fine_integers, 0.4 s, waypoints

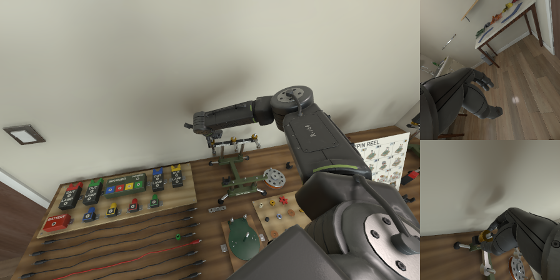R 594 -325 1022, 0 0 -100, 50 -87 1, 12, tips 12 22 104, 13 57 105, 6 37 53, -8 34 48, -18 34 43. L 470 686 1108, -1 0 -100, 8 -100 0, 44, tips 12 -11 105, 20 -67 105, 6 -68 105, -8 -34 55, -18 -33 50. Base. Head -30 43. Camera 127 -40 1543, 63 -37 -68, -51 -86 0
59355,-32498,102241,30307,8103,61,1206,1179,2238,10435,1321,5661,10519,576,3746,5266,-799,3423,4836,-1804,3400,4331,47007,68625,110786,-31378,-1255,169,4420,1243,-1078,10464,2030,-6724,10511,569,-6791,10487,-794,-3375,5509,-1808,-3316,4978,0,0,0,-5306,7517

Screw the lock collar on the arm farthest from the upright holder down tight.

59277,-32529,102352,30364,7813,-9,0,1506,3930,9934,1550,3902,9931,576,3750,5251,-899,3523,4736,-1804,3500,4231,46908,68551,110898,-31367,-1255,135,4436,1249,-1087,10465,2028,-6740,10512,573,-6797,10483,-793,-3372,5460,-1795,-3325,4975,-4,2,-1,-5296,7517
